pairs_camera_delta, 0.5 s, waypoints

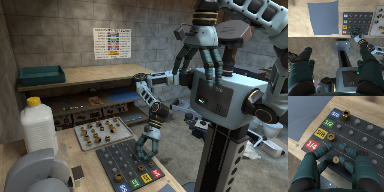R 0 268 768, -34 91 -23, -88 -22 42, 11, tips 19 -13 131, 19 13 131, -19 14 131, -19 -15 132. L 146 -57 493, -5 92 38, -52 -35 78, 112, tips 19 66 131, 19 -66 131, -19 -66 131, -19 66 131. Base. Camera 581, 5 -92 -38

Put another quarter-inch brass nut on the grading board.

R: position x=-15 y=-33 z=-1 rotation rx=+0.1 ry=-1.3 rz=-0.6 grip=+26 thumb thumb_x=+0 thumb_y=-13 thumb_z=+0 index index_x=+0 index_y=+13 index_z=+0 middle middle_x=+0 middle_y=+11 middle_z=-1 ring ring_x=+0 ring_y=-11 ring_z=-1 | base forward=+0 left=+0 turn_left=+0.0
